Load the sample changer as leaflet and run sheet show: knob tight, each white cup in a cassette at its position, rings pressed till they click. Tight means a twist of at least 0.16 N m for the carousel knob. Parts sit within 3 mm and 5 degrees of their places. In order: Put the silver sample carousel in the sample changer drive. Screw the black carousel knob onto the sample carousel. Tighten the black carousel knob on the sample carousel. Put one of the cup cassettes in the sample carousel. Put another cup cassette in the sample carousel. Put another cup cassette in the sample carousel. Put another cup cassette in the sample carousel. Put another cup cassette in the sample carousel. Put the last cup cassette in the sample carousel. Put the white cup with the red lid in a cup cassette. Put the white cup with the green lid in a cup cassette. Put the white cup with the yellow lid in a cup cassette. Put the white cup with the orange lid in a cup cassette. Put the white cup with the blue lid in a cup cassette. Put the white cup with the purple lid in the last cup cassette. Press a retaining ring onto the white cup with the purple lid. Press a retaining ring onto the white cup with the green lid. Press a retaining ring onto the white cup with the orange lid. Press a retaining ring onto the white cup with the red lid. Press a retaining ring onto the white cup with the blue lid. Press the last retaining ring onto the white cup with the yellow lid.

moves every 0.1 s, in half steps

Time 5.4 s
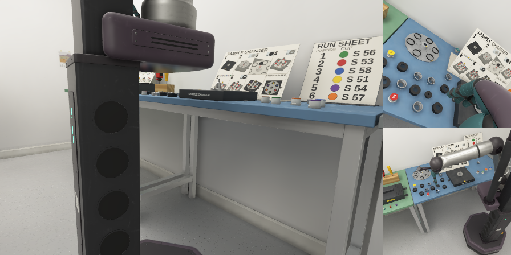C510 R420432514500600500583500555096t515488623i521606624m504606625r487607622l472604602e452369426

R501498498
B499504501
B497513503
R500500500 B495525506
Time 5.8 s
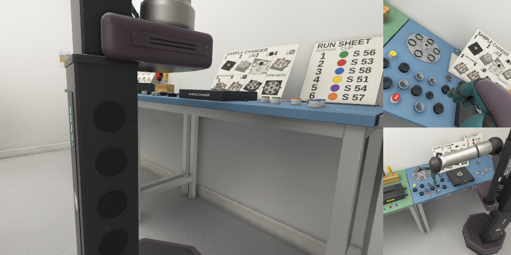C510 R417432515500600500583500556096t515488623i521606624m504606625r487607622l472604602e451369428

B492537509
B490547511
B489553513
B488556514
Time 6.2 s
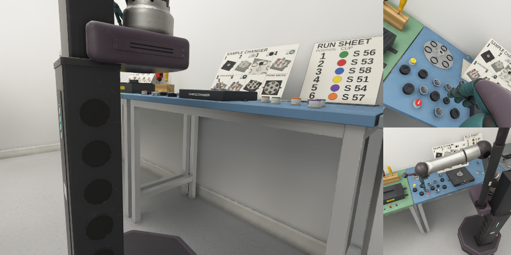C510 R398432529500600500581500559096t515488623i521606624m504606625r487607622l472604602e436369440

B488557514
B489554513
B490547511
B492538509
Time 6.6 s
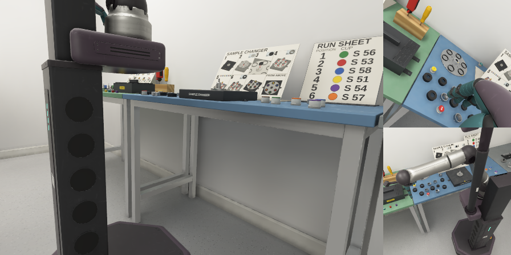C510 R376432541500600500579500561096t515488623i521606624m504606625r487607622l472604602e417369455

B494527507
B497515504
hold
hold
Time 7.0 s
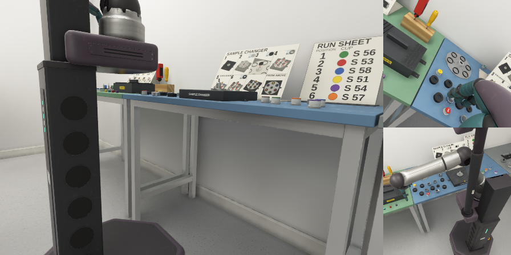C510 R371432544500600500578500562096t515488623i521606624m504606625r487607622l472604602e411368459

hold
hold
hold
hold
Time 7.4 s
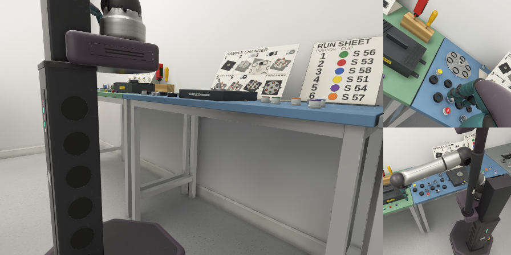C510 R371432544500600500578500562096t515488623i521606624m504606625r487607622l472604602e411369459

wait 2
Rr500499500
Ri501500500m501500500r500480501l501492504
Ri502500500m502500500r501448487l503463506
Rr502437457l507439486
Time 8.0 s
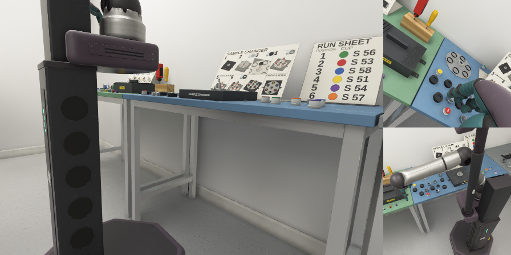C510 R371432544500600500578500562096t515488623i522605624m505606625r488583622l473592608e411369459

Ri502500500r502457447l506446461
Rr502485460l505472455
Rr501499486l501496473
Rr500500498l500500491
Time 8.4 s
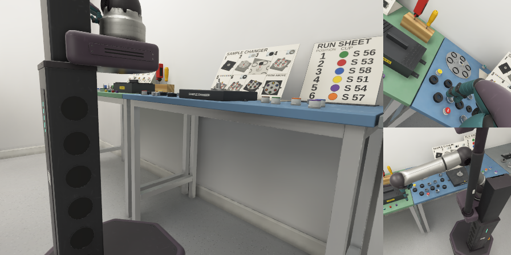C510 R371432544500600500578500562096t515488623i524605624m506606625r490540569l479538565e411369459

R505500497t500505501i500493501m500494500r500500497l500501495
R517500493t500512501i500485501m500488500e515494500
R534498486500502500500t500512501i500486501m500488500e531486495
R563496474500504500500t500511500i500496500m500489500
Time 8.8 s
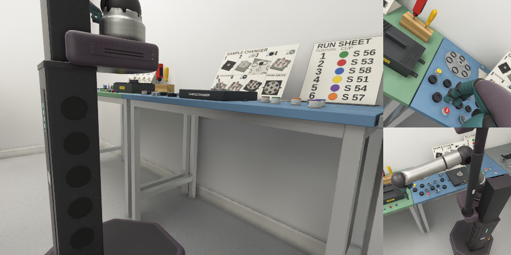C510 R373432543500600500578500562080t515498624i524592626m506596625r490540566l479539560e413367459

R591496464500508500500t500505500i500497500m500495500
R618498454500514500500i500499500m500499500
R639498448500520500500t500508501i500494500m500497500r500501499l500500498
R649498443500522500500t500504500i500501500m500499500r500501500l500500499
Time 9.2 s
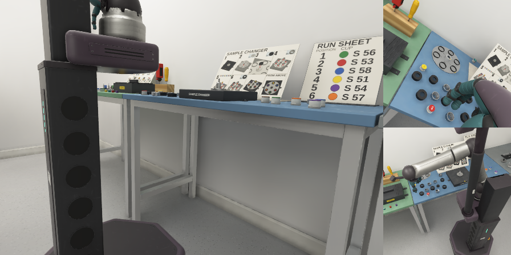C510 R392432537500600500583500556071t515504625i524589626m506591625r490540566l478539560e425361450

R651498441500524500500t500507500i500499500m500496500r500500499l500500499
R652500439500524500500t500497500i500501500m501500500r500500501l501500501
R652500439498524499500
R652500439498522499500
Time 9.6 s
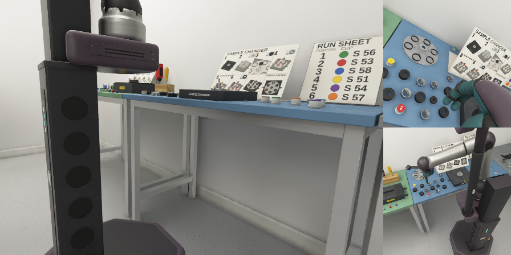C510 R419432527499600500590500544067t515506625i524589626m506589625r490540566l479539559e438357437

R651500441498522499500
R651500441501524498500
R651500441501524498500
R652502439501524498500
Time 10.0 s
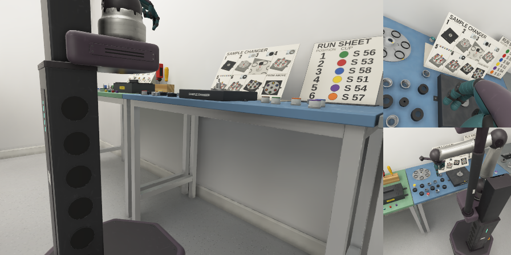C510 R446432517500600500595500531069t515505625i524589626m507589625r490540566l479539560e447356424

R652502439498524499500
R652504439498524499500e519508447
R649504441500522500500
R649506441501522498500
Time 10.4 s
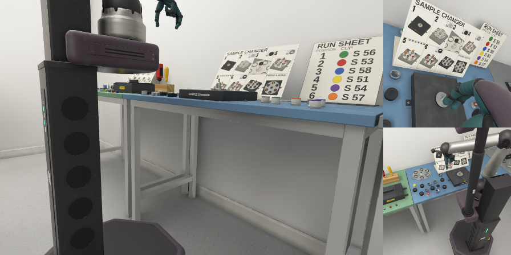C510 R473433507499600500599501517069t515505625i524589626m507589625r490540566l479539560e451358414

R647508442501522498500
R635510447501520498500
R618512454501514498500
R587512465501508498500
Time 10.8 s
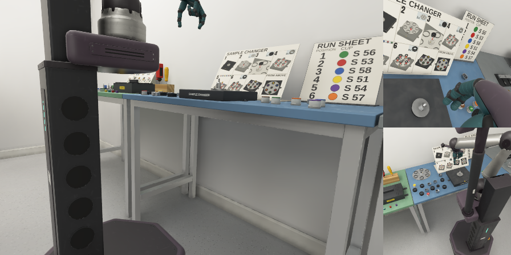C510 R498435498499600500600501505069t515505625i524589626m507589625r490540566l479539560e449358411

R558514477
R529510488
hold
R503500497
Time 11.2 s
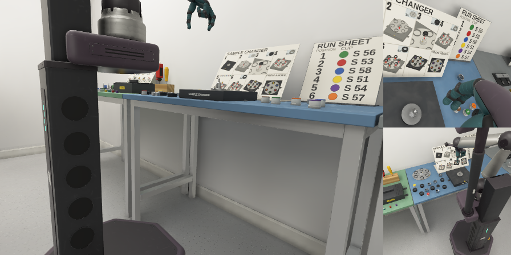C510 R505437495500600500600500503069t515505625i524589626m507589625r490540566l479539560e448358412

hold
hold
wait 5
R501504511
R500512525500498500500
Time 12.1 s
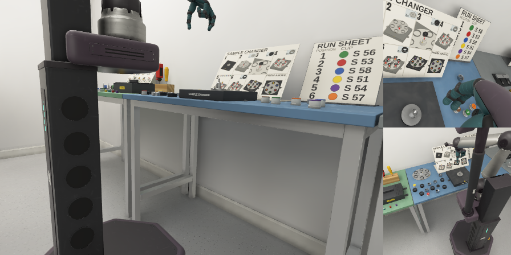C510 R505437496500600500600500503069t515505625i524589626m507589625r490540566l479539560e448358412

R499526550500492500500
R498538573500482500500
R498548598500468500500
R498558617500458500500
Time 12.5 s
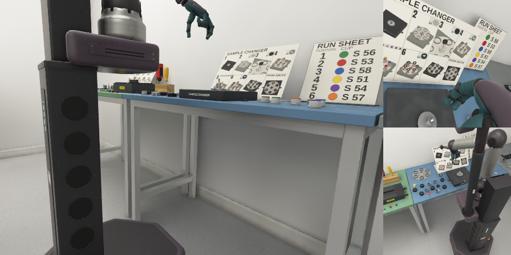C510 R505444510500600499599500516069t515505625i524589626m507589625r490540566l479539560e445356426

R499564628500450500500
R500566632503448499500
R500566632503446499500
R500566632503446499500
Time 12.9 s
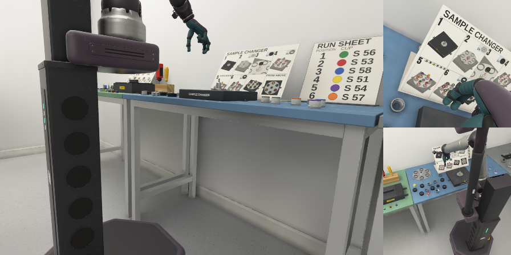C510 R504456533500600499589500546069t515505625i524589626m507589625r490540566l479539560e442359450

R500566632502446501500
R500568632504446501500
R500568632504444501500
R500568632504444501500
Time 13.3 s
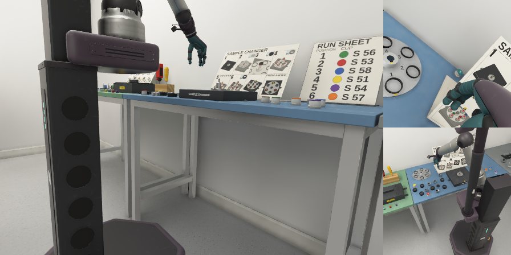C510 R504468557500600499568501573069t515505625i524589626m507589625r490540566l479539560e450366469

R498568632502446501500
R498568632502446501500
R498568632504446501500
R498568630504444501500
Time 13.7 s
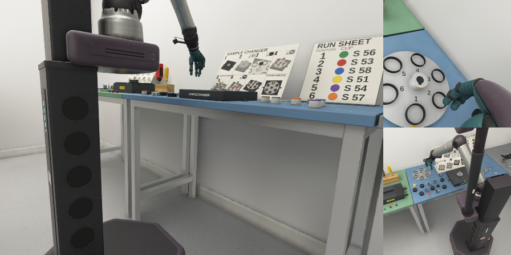C510 R503481581500600498541502591069t515505625i524589626m507589625r490540566l479539560e468379483

R499568628504446499500
R498568623504448499500
R500564611504458501500
R502558593504470501500
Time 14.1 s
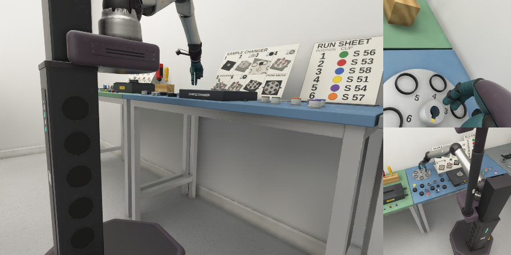C510 R502494603500600499513501599069t515505625i524589626m507589625r490540566l479539560e484402495

R500544565502482501500
R500532540503490499500
R498516518
hold
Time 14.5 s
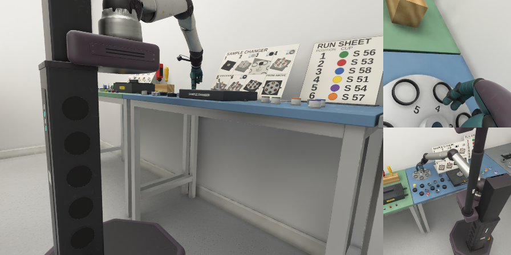C510 R503500610500600499506501600069t515505625i524589626m507589625r490540566l479539560e485416501

R500500500
hold
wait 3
R499496496
R499494496
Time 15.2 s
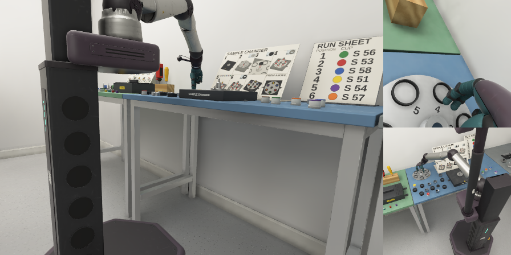C510 R503500610500600500506500600069t515505625i524589626m507589625r490540566l479539560e485416501

hold
hold
hold
R501512498
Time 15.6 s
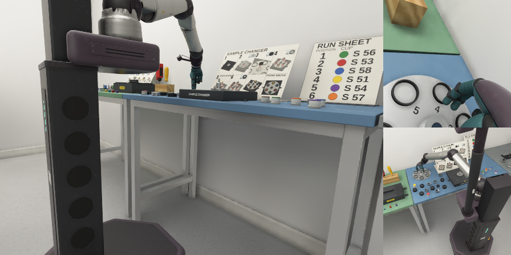C510 R503499610500600500506500600069t515505625i524589626m507589625r490540566l479539560e485416501

R501524498
R501536498
R499534497
R499524497
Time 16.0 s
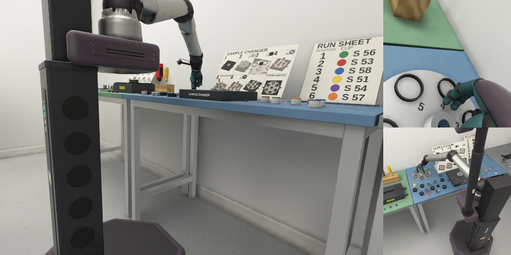C510 R503505610500600500506500600069t515505625i524589626m507589625r490540566l479539560e486419502

hold
hold
hold
R499500496t500504500i500495500m500494500
Rt500510500i500489500m500488500
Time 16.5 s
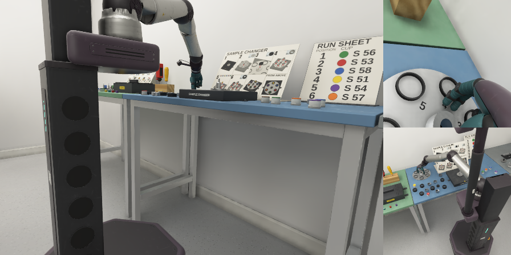C510 R503506610500600500506500600065t515506625i524586626m507586625r490540566l479539560e486420502

Ri500489500m500488500
R501500498t500509500i500489500m500488500
Rt500509500i500488500m500488500
Rt500509500i500487500m500488500
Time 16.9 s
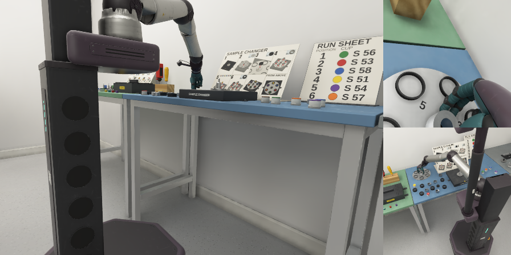C510 R503507610500600500506500600038t515518625i524572626m507572626r490540566l479539560e486421502

Rt500510500i500493500m499500500
Rt500505499i499496499m499497499
Rt501517495i499492497m499492496r500500497l500500498
R499496496t502526492i498486496m500485495
R499486496t502521495i499488497m500489496r500500497l500500497
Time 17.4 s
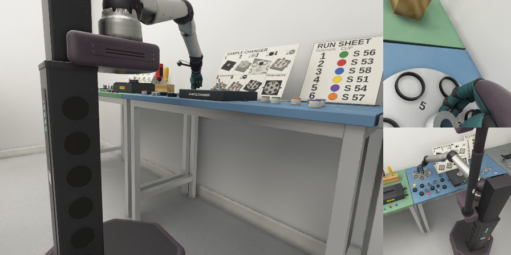C510 R503507610500600500506500600035t515520624i524570626m506570625r490540564l479539558e486421503

R497472495r500500497l501500497
R494456486t502524494i498487496m500489496r500500497
R489444469502504501500t502527493i497486496m500488496r500500497l501501498
R481436441500508500500t503529491i497484495m500486495r500500497l500500498
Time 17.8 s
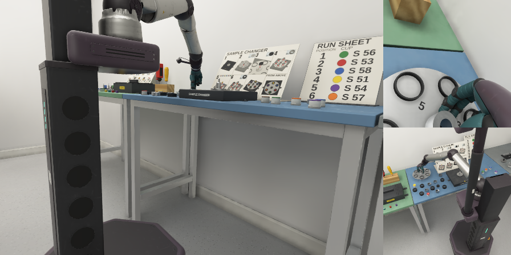C510 R502502608500600500507500600034t515520624i524569625m506570625r490540561l479540555e486414500

R474438416500514500500l500500498
R472438390500522500500r500501497l500500498
R474444372500528500500l500501498
R480448359499530502500
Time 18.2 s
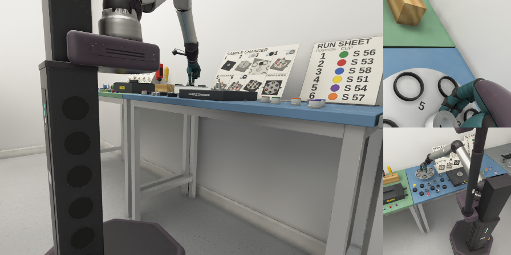C510 R498492591500600501519499598034t515521624i524569625m506569625r491541558l479540553e480392490

R486452355497530501500r499501498l500501499
R497456352497530501500
R505458353498530499500
R513460353498532499500
